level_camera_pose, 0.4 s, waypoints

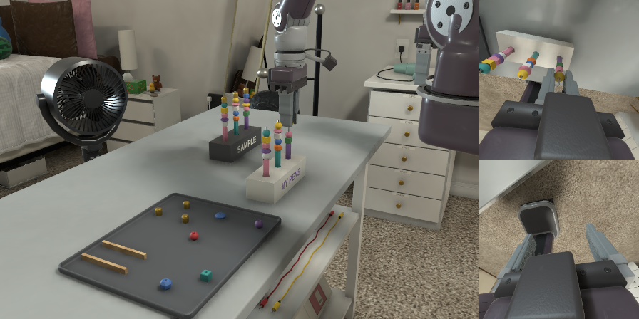R 460 209 1104, 0 100 0, 72 0 69, 94. L 108 282 1005, 0 100 -1, 48 0 88, 19. Base. Camera 1206, -1 35 94, 100 1 0
R615552526500600500572500569094 L527571501500600499548500588019 B500500500

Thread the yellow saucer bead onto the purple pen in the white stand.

L527574501500600499548500588034
